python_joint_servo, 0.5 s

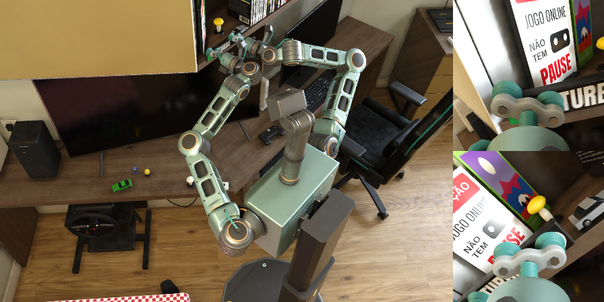R joints 151 63 67 121 51 35 -12, 575 -332 1530, 100 0 -1, -1 -87 -50, 0. L joints 99 -20 119 74 10 96 -137, 576 -206 1531, 100 -1 0, -1 -87 -50, 0. Torso joints 825. Camera -314 716 2515, 42 -47 -78, -75 -66 0
right.servo_j([2.641, 1.100, 1.162, 2.114, 0.891, 0.604, -0.204])
right.gripper.move(0.000)
left.servo_j([1.732, -0.346, 2.071, 1.294, 0.172, 1.668, -2.389])
left.gripper.move(0.000)
torso.move(0.825)

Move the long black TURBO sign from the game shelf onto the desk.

right.servo_j([2.663, 1.131, 1.203, 2.186, 0.960, 0.599, -0.152])
left.servo_j([1.724, -0.340, 2.071, 1.378, 0.179, 1.746, -2.386])
torso.move(0.824)
